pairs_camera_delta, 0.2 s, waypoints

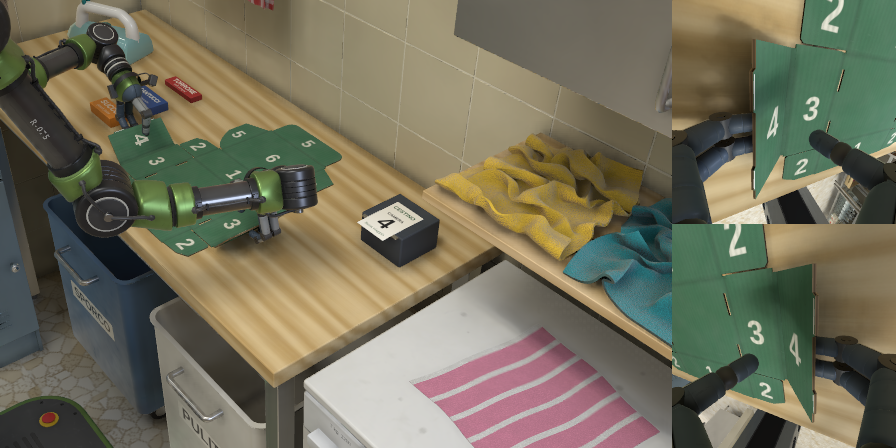R -180 -2 1743, -30 53 79, 58 76 -29, 44, tips 0 -32 129, 12 29 133, -12 29 132. L -461 -210 2001, 23 92 31, 61 11 -79, 44, tips 0 31 129, 12 -30 131, -12 -29 132. Base. Camera 1102, 3 -80 -60

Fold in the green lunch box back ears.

R: position x=+25 y=+15 z=-4 rotation rx=+0.0 ry=+0.1 rz=-0.1 grip=+2 thumb thumb_x=+0 thumb_y=+0 thumb_z=+0 index index_x=+0 index_y=+1 index_z=-2 middle middle_x=+0 middle_y=+2 middle_z=-1 | L: position x=-9 y=-10 z=+26 rotation rx=+0.2 ry=+0.1 rz=+0.0 grip=+2 thumb thumb_x=+0 thumb_y=+0 thumb_z=+0 index index_x=+0 index_y=-1 index_z=-1 middle middle_x=+0 middle_y=-1 middle_z=+0 | base forward=+0 left=+1 turn_left=+0.0
